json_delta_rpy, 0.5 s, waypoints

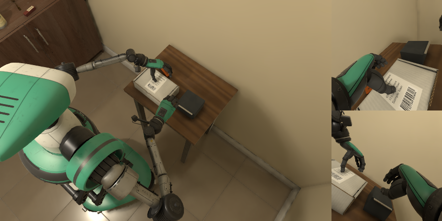R 458 -168 952, 70 11 -70, 70 10 71, 19, tips 15 30 125, 21 63 125, 4 64 126, -12 64 122, -28 66 110. L 579 -17 879, -2 -42 -91, -78 57 -25, 75, tips 14 -2 125, 21 -93 125, 4 -92 125, -13 -93 122, -27 -94 107. Base. Camera 56 -476 1998, 31 26 -92, 63 -77 0

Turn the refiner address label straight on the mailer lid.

{"right": {"position": {"x": 1.2, "y": 0.6, "z": -0.7}, "rotation": {"roll": -0.1, "pitch": 0.0, "yaw": -0.2}, "thumb": {"thumb_x": -0.3, "thumb_y": -0.4, "thumb_z": -0.2}, "index": {"index_x": 0.0, "index_y": -0.5, "index_z": 0.1}, "ring": {"ring_x": 0.1, "ring_y": -0.8, "ring_z": 0.1}, "little": {"little_x": 0.1, "little_y": 0.7, "little_z": 0.0}}, "left": {"position": {"x": -36.2, "y": -0.1, "z": -0.1}, "rotation": {"roll": -0.1, "pitch": -0.5, "yaw": -0.4}, "grip": 0.79, "thumb": {"thumb_x": 0.8, "thumb_y": 1.1, "thumb_z": 0.2}, "index": {"index_x": 0.0, "index_y": -0.7, "index_z": -0.1}, "middle": {"middle_x": 0.0, "middle_y": -1.0, "middle_z": 0.0}, "ring": {"ring_x": 0.0, "ring_y": -0.1, "ring_z": 0.0}, "little": {"little_x": -0.5, "little_y": 0.5, "little_z": 0.1}}, "base": {"forward": -0.2, "left": -0.2, "turn_left": 0.0}}
